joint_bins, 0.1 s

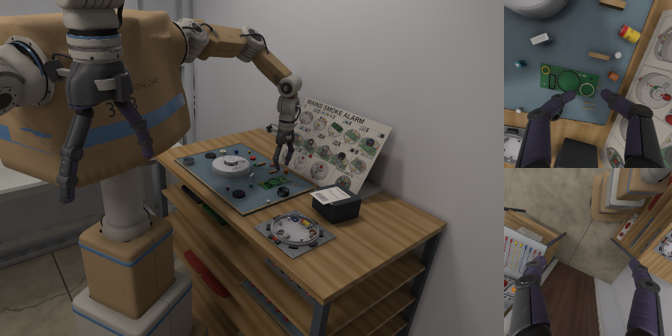R joints 150 41 -115 121 -84 46 73, 291 -287 464, 0 0 -100, 0 100 0, 126, tips 0 -74 146, 0 74 147. L joints 48 84 -87 81 -51 2 -16, 219 607 73, 0 -1 -100, 22 97 -1, 38, tips 0 28 146, 0 -27 146. Torso joints 679. Base. Camera 657 -624 707, -37 81 -45, 90 44 5

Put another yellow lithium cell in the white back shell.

128 128 128 128 128 128 128 255 128 128 128 128 128 128 122 131 124 114 137 141 95 78 128 128 128 128 128 128 128 128 128 128
